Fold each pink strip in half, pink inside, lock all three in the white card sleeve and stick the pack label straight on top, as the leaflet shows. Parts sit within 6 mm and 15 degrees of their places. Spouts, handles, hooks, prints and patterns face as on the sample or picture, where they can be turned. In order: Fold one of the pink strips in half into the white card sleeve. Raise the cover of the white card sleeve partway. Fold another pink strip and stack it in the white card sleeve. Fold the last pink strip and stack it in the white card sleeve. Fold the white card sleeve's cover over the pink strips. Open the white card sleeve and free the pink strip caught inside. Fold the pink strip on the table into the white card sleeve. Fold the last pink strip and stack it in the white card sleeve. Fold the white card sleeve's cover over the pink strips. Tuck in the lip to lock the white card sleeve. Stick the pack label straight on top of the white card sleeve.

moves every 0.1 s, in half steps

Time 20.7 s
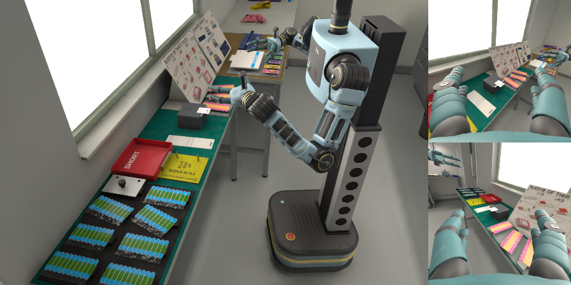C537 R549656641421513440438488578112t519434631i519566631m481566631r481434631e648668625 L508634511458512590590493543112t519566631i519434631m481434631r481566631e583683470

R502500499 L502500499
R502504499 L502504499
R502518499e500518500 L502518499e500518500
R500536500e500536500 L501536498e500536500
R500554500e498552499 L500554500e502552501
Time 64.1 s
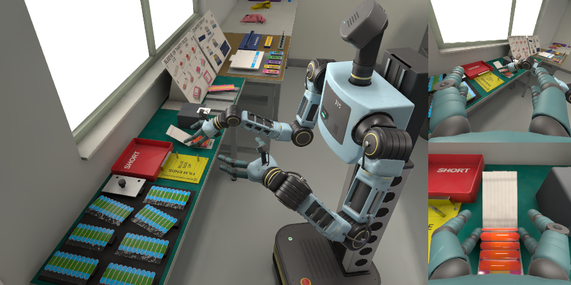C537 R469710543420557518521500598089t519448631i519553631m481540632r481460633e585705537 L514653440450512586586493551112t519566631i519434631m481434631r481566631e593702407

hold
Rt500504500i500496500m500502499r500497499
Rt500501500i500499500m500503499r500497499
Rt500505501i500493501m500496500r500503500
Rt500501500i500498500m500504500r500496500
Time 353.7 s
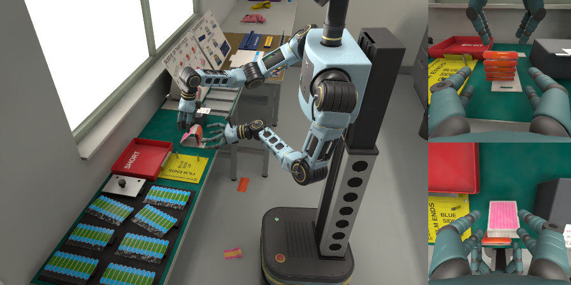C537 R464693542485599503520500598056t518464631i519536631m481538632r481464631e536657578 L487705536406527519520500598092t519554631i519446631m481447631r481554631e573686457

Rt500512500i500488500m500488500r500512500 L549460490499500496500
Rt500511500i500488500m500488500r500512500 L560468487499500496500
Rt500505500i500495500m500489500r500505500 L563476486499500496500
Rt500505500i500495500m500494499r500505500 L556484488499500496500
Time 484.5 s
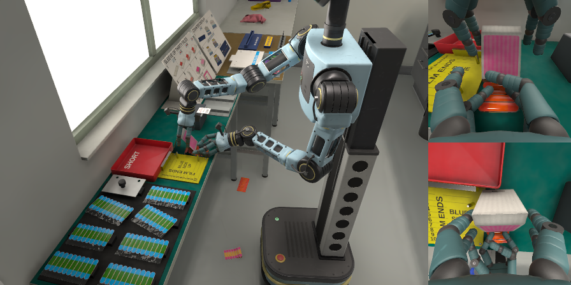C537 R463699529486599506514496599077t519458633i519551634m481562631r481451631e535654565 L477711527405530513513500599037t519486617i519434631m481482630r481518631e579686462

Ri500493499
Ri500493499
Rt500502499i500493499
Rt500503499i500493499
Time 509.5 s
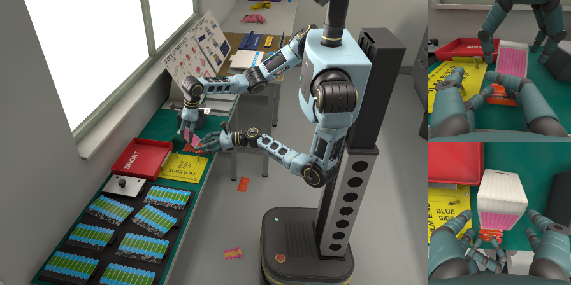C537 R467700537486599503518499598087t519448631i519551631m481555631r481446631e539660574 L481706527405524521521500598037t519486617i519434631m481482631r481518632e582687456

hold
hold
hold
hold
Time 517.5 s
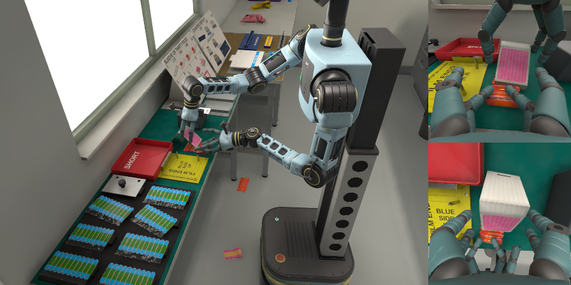C537 R467700537486599503518499598087t519448631i519551631m481555631r481446631e539660574 L481706527405524521521500598112t519566631i519434631m481482631r481518632e582687456

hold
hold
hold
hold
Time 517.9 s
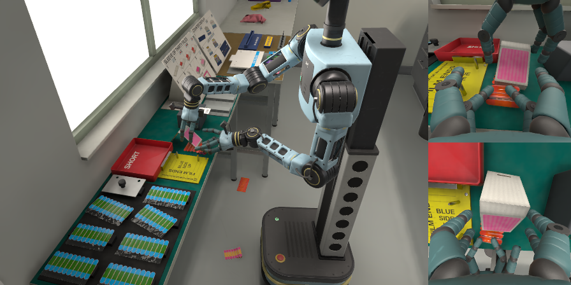C537 R467700537486599503518499598087t519448631i519551631m481555631r481446631e539660574 L481706527405524521521500598112t519566631i519434631m481482631r481518632e582687456

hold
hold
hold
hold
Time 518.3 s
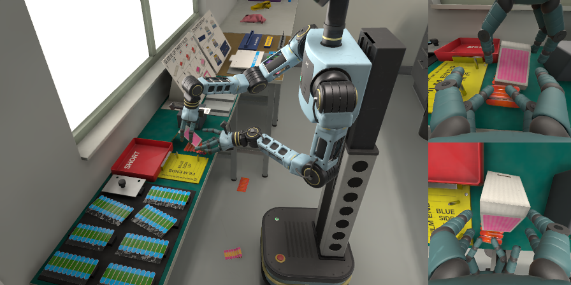C537 R467700537486599503518499598087t519448631i519551631m481555631r481446631e539660574 L481706527405524521521500598112t519566631i519434631m481482631r481518632e582687456

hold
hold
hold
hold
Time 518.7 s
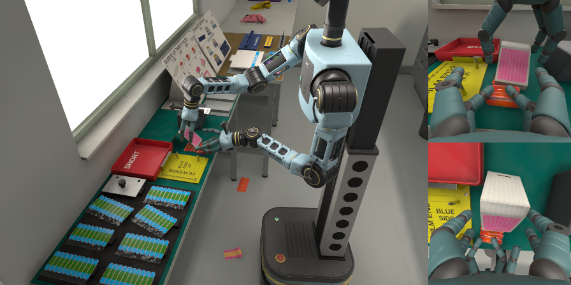C537 R467700537486599503518499598087t519448631i519551631m481555631r481446631e539660574 L481706527405524521521500598112t519566631i519434631m481482631r481518632e582687456

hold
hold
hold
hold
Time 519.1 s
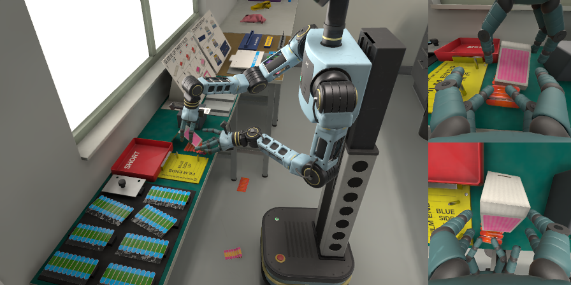C537 R467700537486599503518499598087t519448631i519551631m481555631r481446631e539660574 L481706527405524521521500598112t519566631i519434631m481482631r481518632e582687456

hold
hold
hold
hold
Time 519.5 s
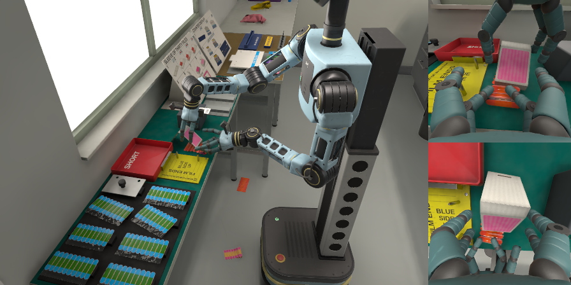C537 R467700537486599503518499598087t519448631i519551631m481555631r481446631e539660574 L481706527405524521521500598112t519566631i519434631m481482631r481518632e582687456

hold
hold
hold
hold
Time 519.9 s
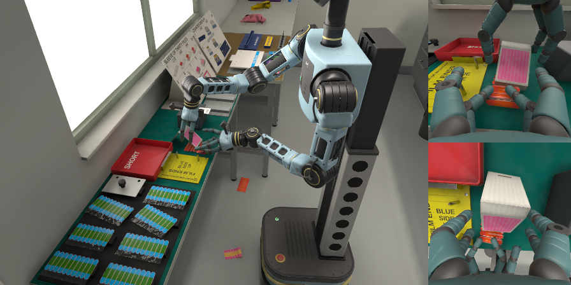C537 R467700537486599503518499598087t519448631i519551631m481555631r481446631e539660574 L481706527405524521521500598112t519566631i519434631m481482631r481518632e582687456

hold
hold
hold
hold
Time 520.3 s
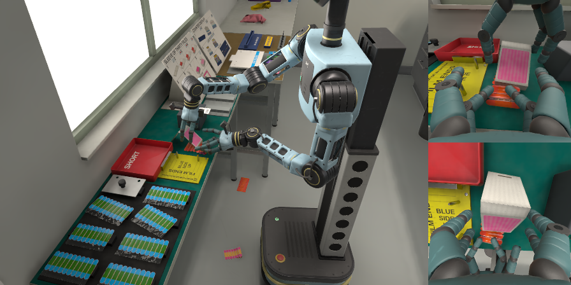C537 R467700537486599503518499598087t519448631i519551631m481555631r481446631e539660574 L481706527405524521521500598112t519566631i519434631m481482631r481518632e582687456

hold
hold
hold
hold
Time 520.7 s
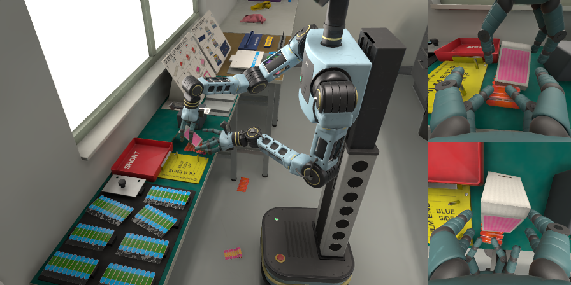C537 R467700537486599503518499598087t519448631i519551631m481555631r481446631e539660574 L481706527405524521521500598112t519566631i519434631m481482631r481518632e582687456

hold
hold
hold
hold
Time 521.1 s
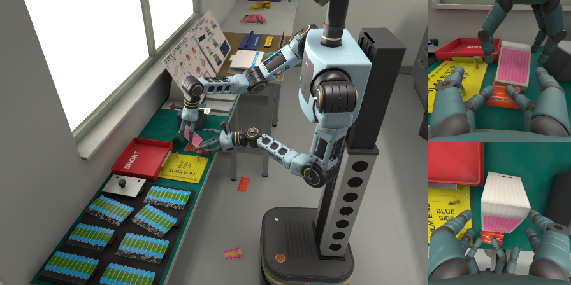C537 R467700537486599503518499598087t519448631i519551631m481555631r481446631e539660574 L481706527405524521521500598112t519566631i519434631m481482631r481518632e582687456

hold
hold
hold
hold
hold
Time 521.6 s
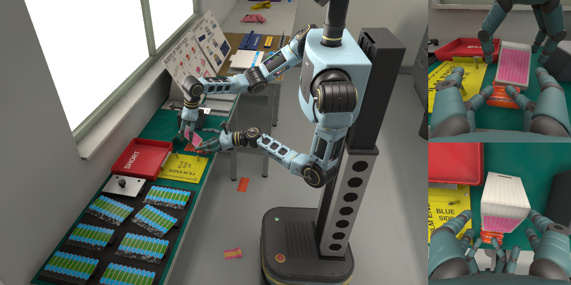C537 R467700537486599503518499598087t519448631i519551631m481555631r481446631e539660574 L481706527405524521521500598112t519566631i519434631m481482631r481518632e582687456

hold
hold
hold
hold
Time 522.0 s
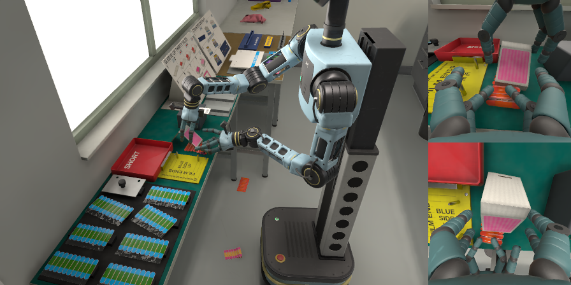C537 R467700537486599503518499598087t519448631i519551631m481555631r481446631e539660574 L481706527405524521521500598112t519566631i519434631m481482631r481518632e582687456

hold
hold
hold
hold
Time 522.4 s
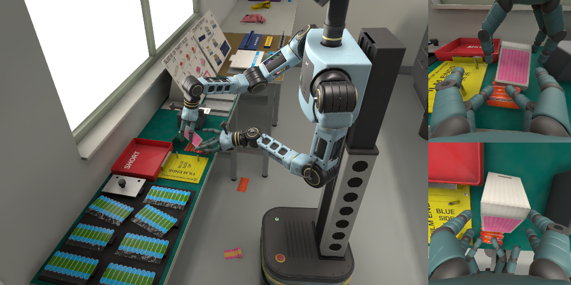C537 R467700537486599503518499598087t519448631i519551631m481555631r481446631e539660574 L481706527405524521521500598112t519566631i519434631m481482631r481518632e582687456

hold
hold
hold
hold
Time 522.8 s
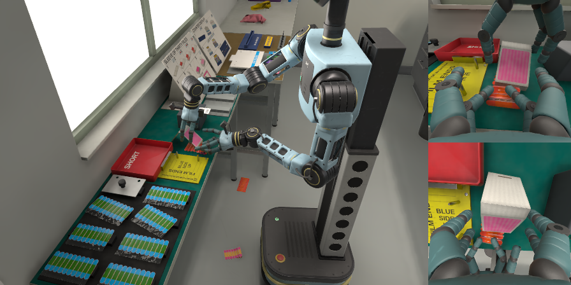C537 R467700537486599503518499598087t519448631i519551631m481555631r481446631e539660574 L481706527405524521521500598112t519566631i519434631m481482631r481518632e582687456

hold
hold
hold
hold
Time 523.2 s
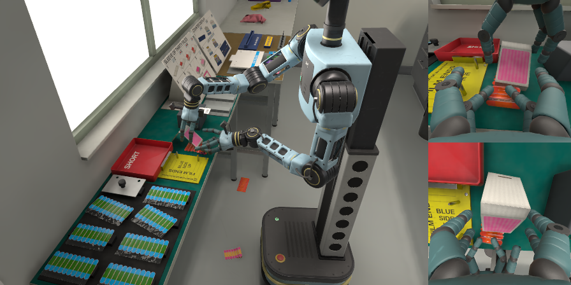C537 R467700537486599503518499598087t519448631i519551631m481555631r481446631e539660574 L481706527405524521521500598112t519566631i519434631m481482631r481518632e582687456

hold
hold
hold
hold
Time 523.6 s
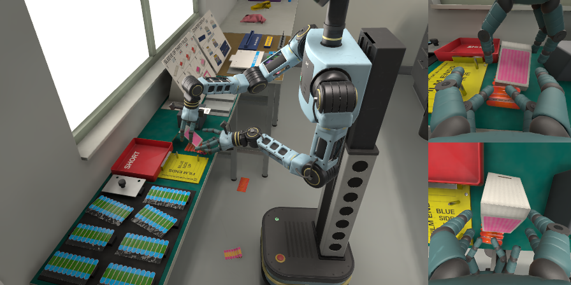C537 R467700537486599503518499598087t519448631i519551631m481555631r481446631e539660574 L481706527405524521521500598112t519566631i519434631m481482631r481518632e582687456

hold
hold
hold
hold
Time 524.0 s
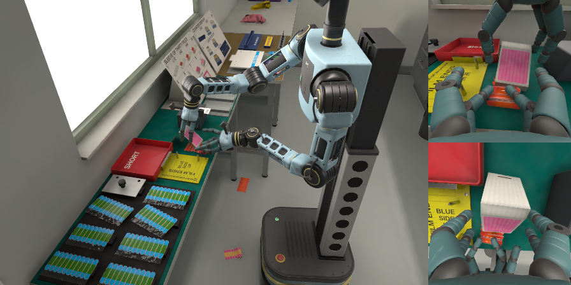C537 R467700537486599503518499598087t519448631i519551631m481555631r481446631e539660574 L481706527405524521521500598112t519566631i519434631m481482631r481518632e582687456

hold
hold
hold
L500500500500502500500
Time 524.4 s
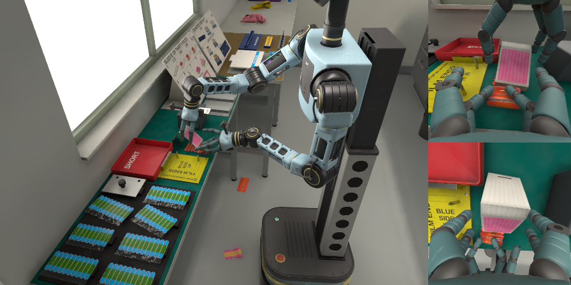C537 R467700537486599503518499598087t519448631i519551631m481555631r481446631e539660574 L481706527405524521521500598112t519566631i519434631m481482631r481518632e582687456

L496502507499506496500
L489502515498510493500
L483504520497512491500
L483506522497512491500
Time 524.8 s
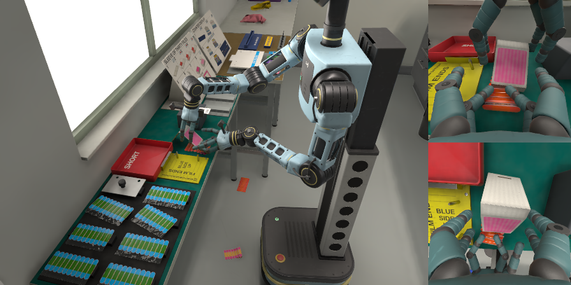C537 R467700537486599503518499598087t519448631i519551631m481555631r481446631e539660574 L480707529407527525526500597112t519566631i519434631m481482631r481518632e579687456

L485508516498510493500
L490512512499506496500
R502496499 L494514505
L498514501
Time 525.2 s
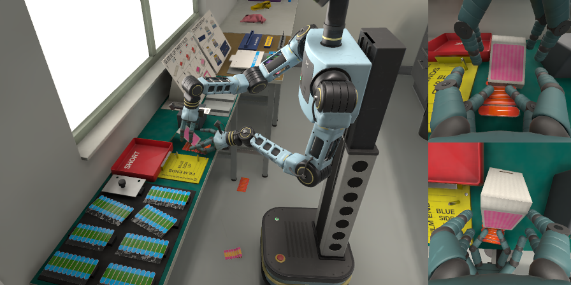C537 R467700537486599503518499598087t519448631i519551631m481555631r481446631e539660574 L477709531409531528530500595112t519566631i519434631m481482631r481518632e576686457

L499512502r500501499e490498497
L500510500e490498497
R500500500 L500510500e492500498
L500508500r500502500e496500501
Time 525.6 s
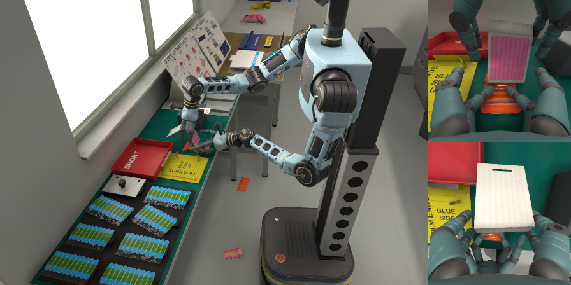C537 R467700537486599503518499598087t519448631i519552631m481555631r481446631e539660574 L477711531409531528530500595112t519566631i519434631m481482631r481518631e575686457

L498510499e498500501
L498510499m500498501
Lr500501501
L501510498m500497502r500500502
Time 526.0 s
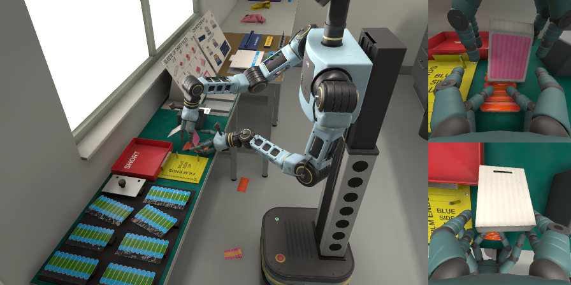C537 R467700537486599503518499598087t519448631i519552631m481555631r481446631e538660574 L477711531409530528530500595112t519566631i519434631m481483631r481519631e575686457

Lm500496502r500499502
hold
hold
hold
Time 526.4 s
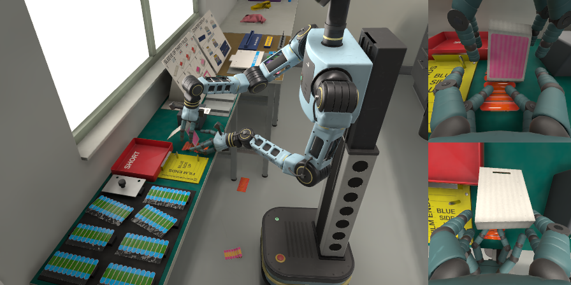C537 R467700537486599503518499598087t519448631i519552631m481555631r481446631e538660574 L477711531409530529530500595112t519566631i519434631m481481632r481518632e575686457

hold
hold
hold
hold
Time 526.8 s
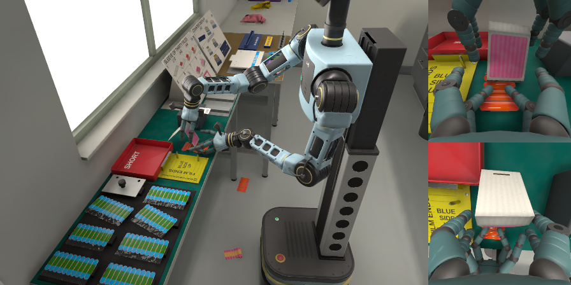C537 R467700537486599503518499598087t519448631i519552631m481555631r481446631e538660574 L477711531409530529530500595112t519566631i519434631m481481632r481517632e575686457

L501510498m500501499r500501499
Lm500502498r500503498
Lm500503497r500506498
Lm500504497r500506498
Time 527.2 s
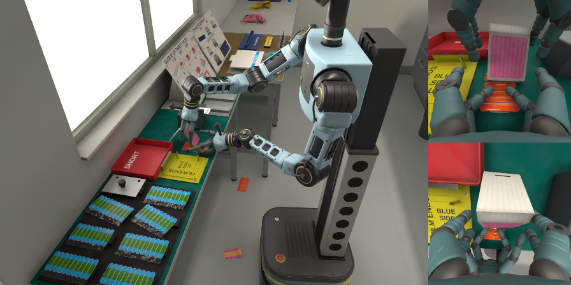C537 R467700537486599503518499598087t519448631i519552631m481555631r481446631e538660574 L477711531409530529530500595112t519566631i519434631m481482630r481519630e575686457

hold
Lm500502500r500504501
hold
hold
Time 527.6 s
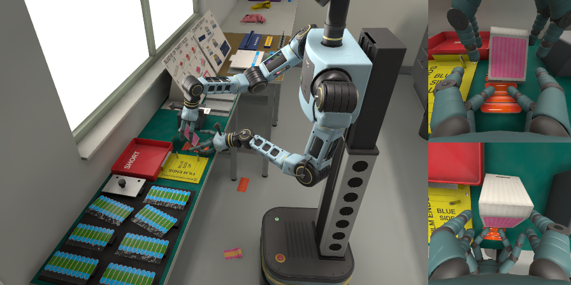C537 R467700537486599503518499598087t519448631i519552631m481555631r481446631e538660574 L477711531409530529530500595112t519566631i519434631m481484629r481521630e575686457

hold
hold
hold
hold
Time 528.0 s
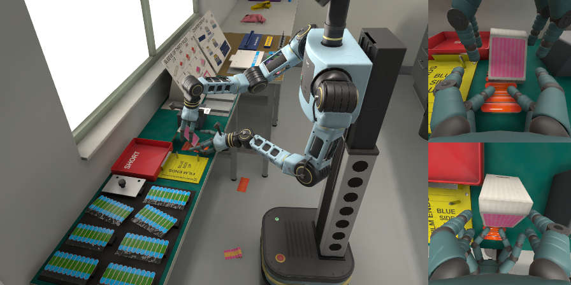C537 R467700537486599503518499598087t519448631i519552631m481555631r481446631e538660574 L477711531409530529530500595112t519566631i519434631m481484630r481521630e575686457

hold
hold
hold
Lm500496502r500495502
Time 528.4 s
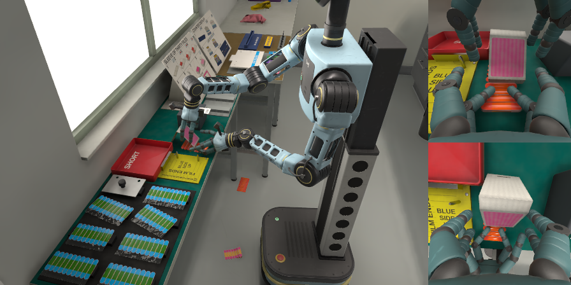C537 R467700537486599503518499598087t519448631i519552631m481555631r481446631e538660574 L477711531409530529530500595112t519566631i519434631m481485629r481522630e575686457

Lm500493504r500492502
hold
Lm500492503r500492501
R500500500 Lr500492500
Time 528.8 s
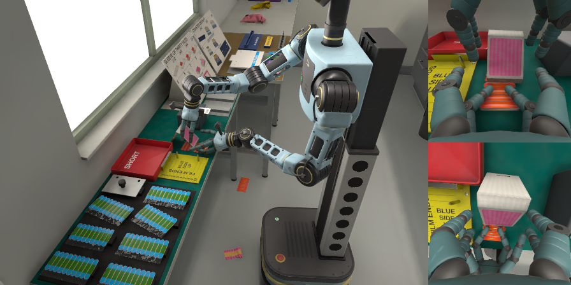C537 R467700537486599503518500598087t519448631i519552631m481555631r481446631e538660574 L477711532409530529530500595112t519566631i519434631m481481632r481516633e575686457

Lr500494498
hold
hold
hold
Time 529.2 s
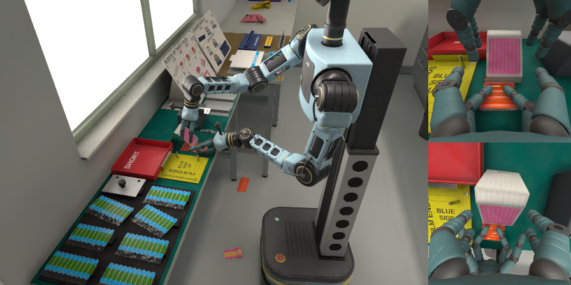C537 R467700538486599503518500598087t519448631i519552631m481555631r481446631e538660574 L477711532409530529530500595112t519566631i519434631m481480632r481514632e575686457

Lm500504498r500507499
Lm500505497r500508498
R496502501500502500500 Lm500505497
R489502503498506499500 Lm500505497r500508498
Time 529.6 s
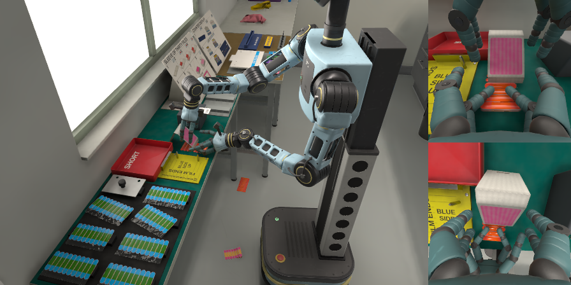C537 R466700537486599503519499598087t519448631i519552631m481555631r481446631e538660574 L476711531409530528530500595112t519566631i519434631m481484630r481518629e575686457

R484504505498510499500 Lm500503498r500508500
R481504507500512500500 Lm500501500r500507502
R481506509500512500500
R481504507500512500500
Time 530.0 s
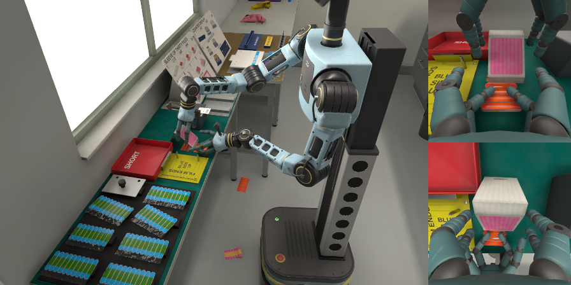C537 R463701538487599504525500597087t519448631i519552631m481555631r481446631e537658573 L476711531409530528530500595112t519566631i519434631m481484630r481520629e575686457

R486504506
hold
R498500501499502502500
hold
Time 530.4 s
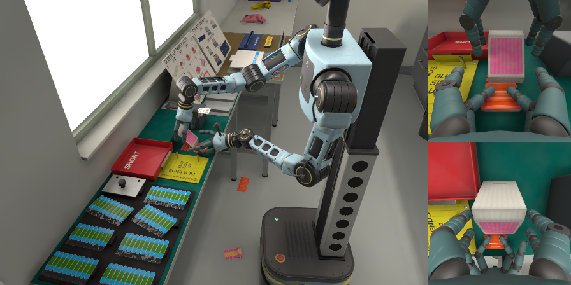C537 R461701539487599504528500596087t519448631i519552631m481555631r481446631e536656572 L476711531409530528530500595112t519566631i519434631m481484630r481520630e575686457

hold
R501500502t500503500i500499500m500502500r500499500
Rt500510501i500494501m500498501r500502501
hold
Rt500510500i500494500m500498501
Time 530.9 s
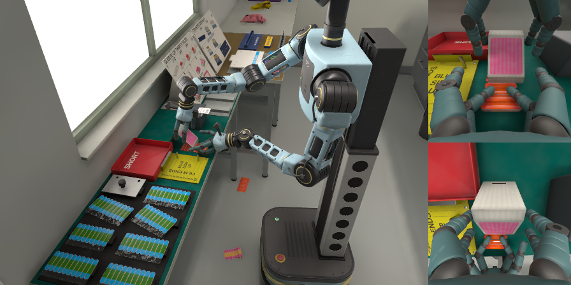C537 R461701539486599504528500596076t519456631i519548631m481554632r481447631e536657572 L476711531409530528530500595112t519566631i519434631m481484630r481520630e575686457

Rt500507500i500494500m500499501r500502501
Ri500494500
Rt499505500i500494500
Rt499507499i500495500m500501500
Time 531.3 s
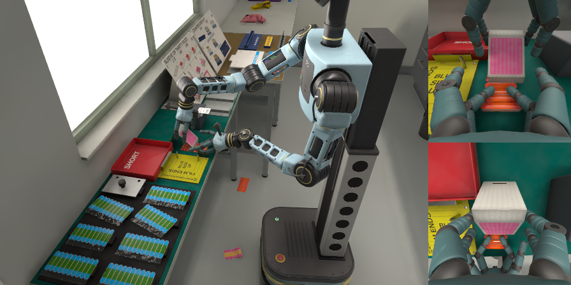C537 R461701539486599504528500596064t519461631i519542631m481553633r481449632e536657572 L476711531409530529530500595112t519566631i519434631m481484630r481520630e575686457

Rt499508499i500496500r500499501
Ri500497499
Ri500496500m500501500
Rt501504500i500495500r500498500
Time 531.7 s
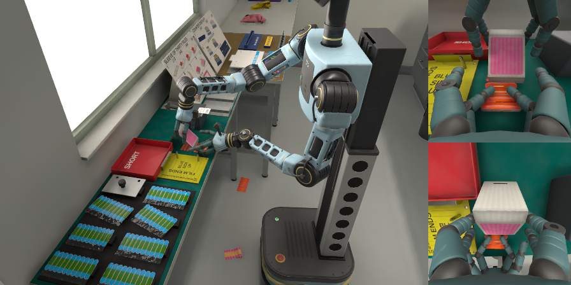C537 R461701539486599504528500596059t518465631i519539631m481554632r481448633e536657572 L476711531409530529530500595112t519566631i519434631m481484630r481521630e575686457

Rt501502501i500494500m500501500r500497500
Rt502500501m500501500
Rt502500501i500494500m500501500r500497500
Rt501500501m500501500r500497500
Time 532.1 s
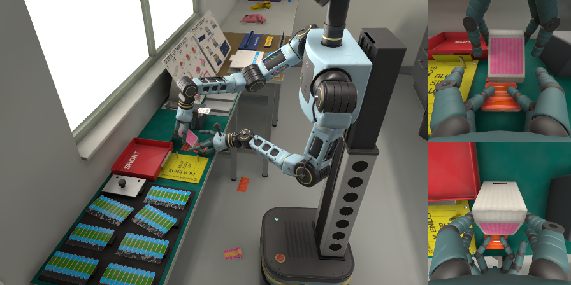C537 R461701539486599504528500596059t520462632i519537631m481555632r481445633e536657572 L476711531409530529530500595112t519566631i519434631m481484630r481520630e575686457

hold
R500494500
R500490500
R502486501
R502486501
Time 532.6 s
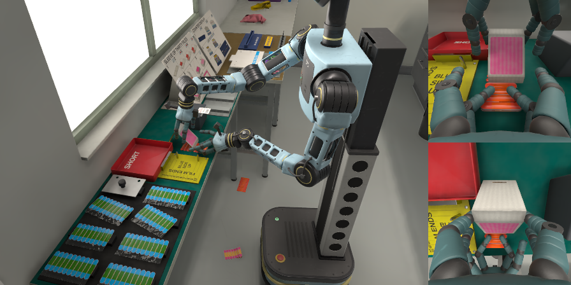C537 R461700539487599504528500596060t520461632i519537631m481556632r481442633e536656572 L476711531409530528530500595112t519566631i519434631m481484630r481520630e575686457

R502484501
R500484500
R500484500
R500484500
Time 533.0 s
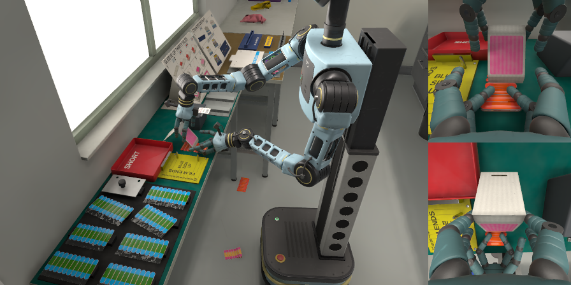C537 R461698539487599504528500596060t520461632i519537631m481556632r481442633e536656572 L476711531409530528530500595112t519566631i519434631m481484630r481521630e575686457

hold
hold
hold
hold
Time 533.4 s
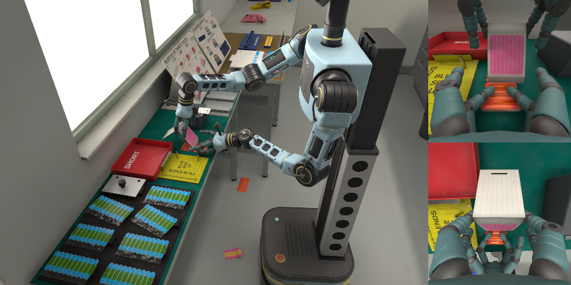C537 R461697539487599504528500596060t520461632i519537631m481556632r481442633e536656572 L476711531409530528530500595112t519566631i519434631m481484630r481521630e575686457

hold
R502492501
R502490501
R504486501
R504486501
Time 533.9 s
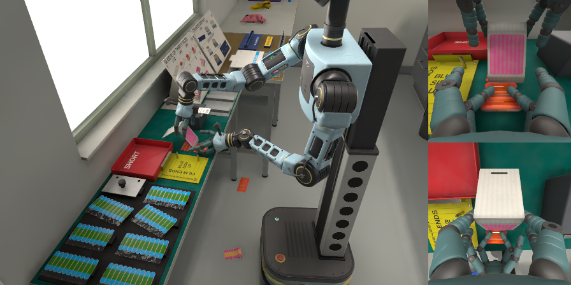C537 R462696539486599504528500596060t520461632i519537631m481556632r481442633e535656572 L476711531409530528530500595112t519566631i519434631m481484630r481521630e575686457

R504486501
R504486501
R504486501
R504486501
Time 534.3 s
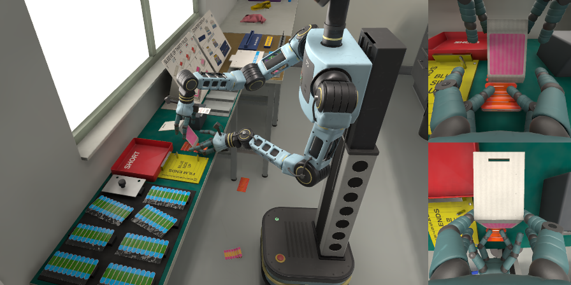C537 R462694539486599504528500596061t520460632i519537631m481556632r481442633e535656572 L476711531409530528530500595112t519566631i519434631m481484630r481521630e575686457

R502488501
hold
hold
hold
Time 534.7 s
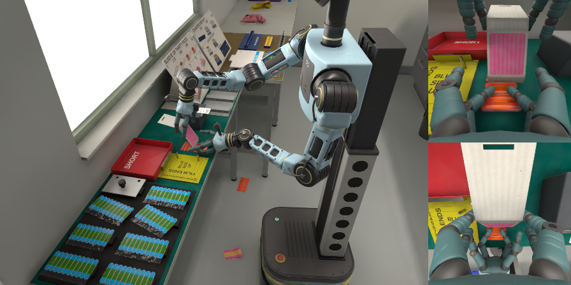C537 R462693539486599504528500596062t520460632i519538632m481556632r481442633e535655572 L476711531409530528530500595112t519566631i519434631m481484630r481521630e575686457

hold
hold
L504506501
L504502501
L501502504
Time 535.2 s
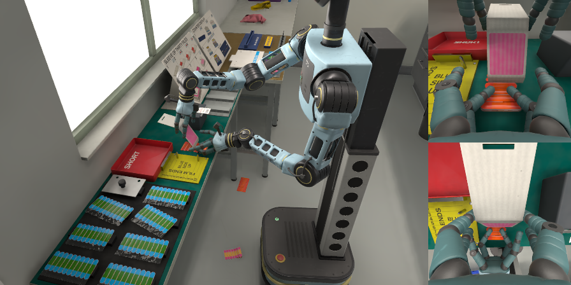C537 R462693539487599504528500596062t520460632i519538632m481556632r481442633e535655572 L476711531409530528530500595112t519566631i519434631m481484630r481521630e575686457

L496500505
L492502506m500496502r500495502
L490502505m500495503r500492502
L493504504m500494503
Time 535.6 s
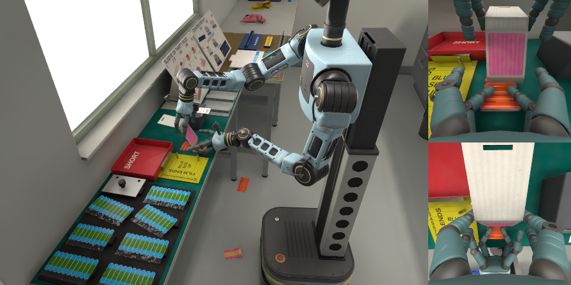C537 R462693539486599504528500596062t520460632i519538632m481556632r481442633e535655572 L475711532409531529530500595112t519566631i519434631m481482631r481519632e574686458

L494508500m500494503r500491501
L496510499m500497502r500494500
L497514497m500499500r500496498
hold
